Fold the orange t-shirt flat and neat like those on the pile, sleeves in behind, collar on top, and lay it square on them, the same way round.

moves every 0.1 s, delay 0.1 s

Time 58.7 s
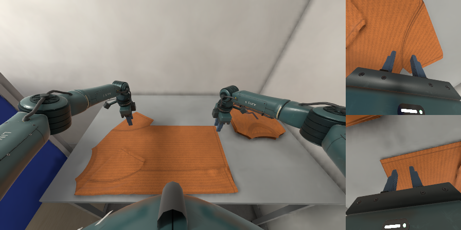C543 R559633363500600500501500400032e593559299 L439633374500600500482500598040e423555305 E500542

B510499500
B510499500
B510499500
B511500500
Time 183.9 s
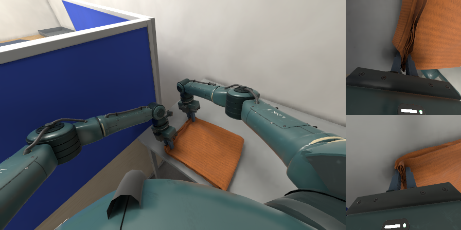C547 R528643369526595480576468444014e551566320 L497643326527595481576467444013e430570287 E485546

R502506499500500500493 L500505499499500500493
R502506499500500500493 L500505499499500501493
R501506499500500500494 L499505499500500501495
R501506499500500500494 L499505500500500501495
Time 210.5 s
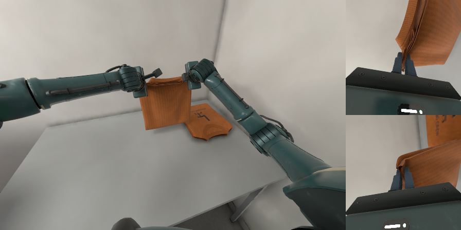C537 R516563405484546587516588456008e572578316 L466563387498545589515588455009e416531282 E482536

Re468522494
R501500500e466519493
Re463517492
R500499500e462513492
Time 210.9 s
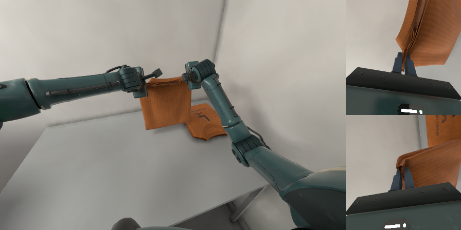C537 R516563405484546587516588456008e554590312 L466563387498545589515588456009e416531282 E482536

Re463510492
R500500500e475505494
Re490502498
hold
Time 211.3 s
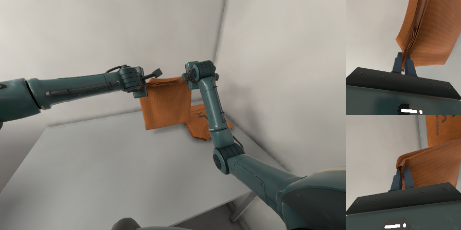C537 R516563405484546587516588456008e544592309 L466563387498545589515588456009e417531282 E482536

hold
hold
hold
hold
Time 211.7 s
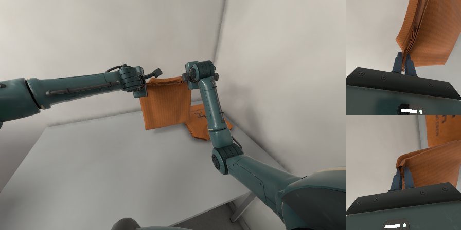C537 R516563405485546587516588456008e544592309 L466563387498545589515588456009e416531282 E482536

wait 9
R499500503501500501500 L498499502501500500500
R498500506502500501500 L497499505502501501500
R496499508502500501500 L496500508503501501500
R495499509503500501500 L495500510504501501500
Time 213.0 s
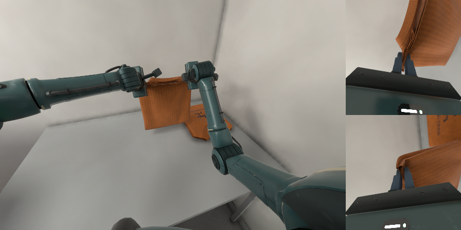C537 R516563406484545588515589457008e543592310 L465563389499544590514589457009e417532283 E482536

R495499511504501501500 L495499512504501501500
R495499513505501502500 L494499513504501501500
R494499515505500502500 L494500514505501501500
R493499515505500502500 L493500515506501501500
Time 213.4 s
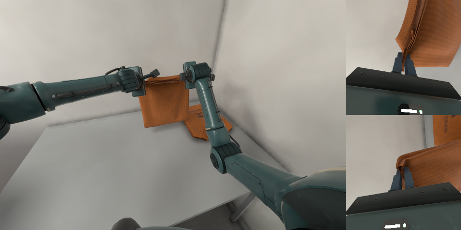C537 R514563411484540590513591462008e542591310 L463563393499539592513591461009e417534283 E482536

R493499516505500502500 L492499516506501502500
R493500516506500502500 L492499516506501502500
R493499516506500502500 L493499516506501501500
R492499517506500501500 L493499516506501501500
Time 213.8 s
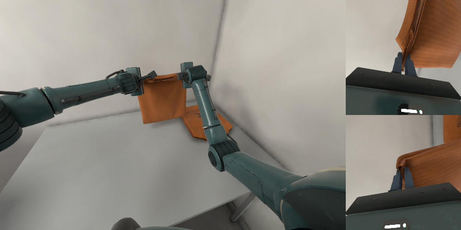C537 R510563418483533593510594469008e541590311 L459563400500532595510594468009e420538285 E482536

R493499516506500501500 L492499516505501502500
R493500515505500502500 L492499515505501502500
R494499514505500502500 L493499514505501501500
R494498514505500502500 L494500513505501501500
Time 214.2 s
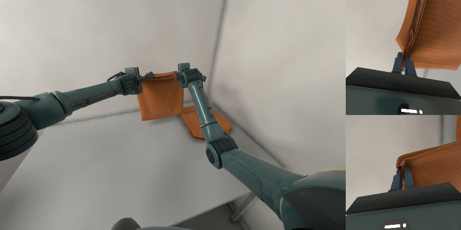C537 R507563425482525595508597476008e538587312 L456563407501525597508597475009e424542286 E482536

R495500512504500502500 L494499512505501501500
R495500510503500501500 L495500511504501501500
R496499508503501501500 L496499509503500501500
R498499506 L497499506502500501500
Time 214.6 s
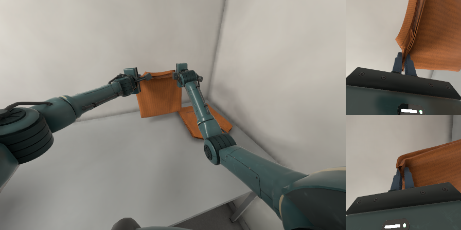C537 R504562431481519596506598482008e536584313 L454563413502518598506598482009e431546288 E482536

R499499504501500500500
R499499501501500500500 L499500501501500500500
hold
hold
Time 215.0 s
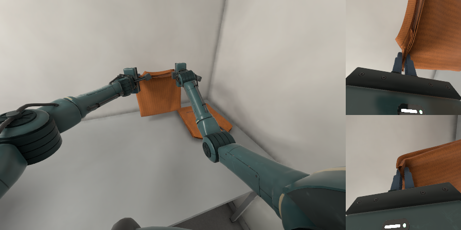C537 R504562432481517597506598484008e536583314 L453563414502517599505598483009e432547288 E482536

hold
hold
L499498500
hold
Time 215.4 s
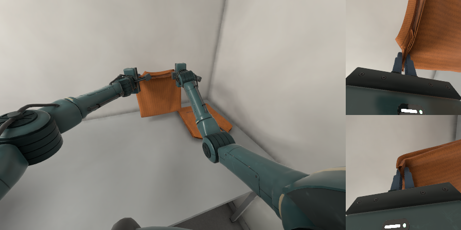C537 R504562432482517597505598484008e536583314 L453563414502516599506598483009e432547288 E482536

hold
hold
hold
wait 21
B501498500
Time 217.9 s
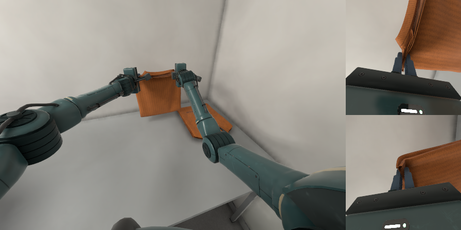C537 R504562432482517597505598484008e536583314 L453562414502516599506598483009e432547288 E482536

B502493500
B503488500
R502500501 B504484500
B505480500
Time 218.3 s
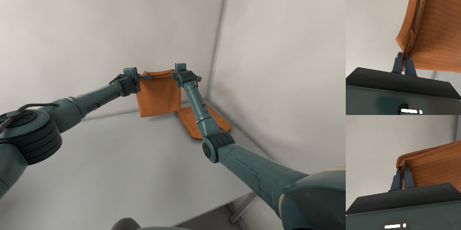C537 R504562432482517597505598484008e536583314 L453562414502516599506598483009e432547288 E482536

B505477500
B506473501
R501500500 L500499500 B507470501
B508467500
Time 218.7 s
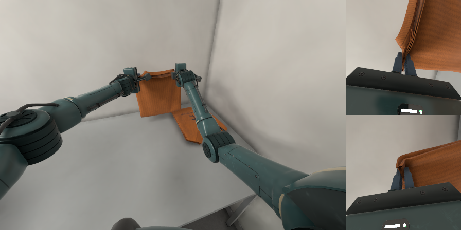C537 R504562432482517597506598484008e536583314 L453562414502516599506598484009e432547288 E482536

B509465500
B509464500
B509463500
B509463500
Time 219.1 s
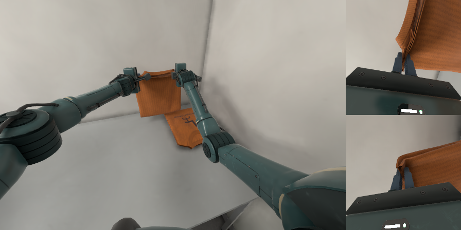C537 R504562432482517597505598484008e536583314 L453562414502516599506598483009e432547288 E482536

B509462500
B509463500
B509464500
B509466500
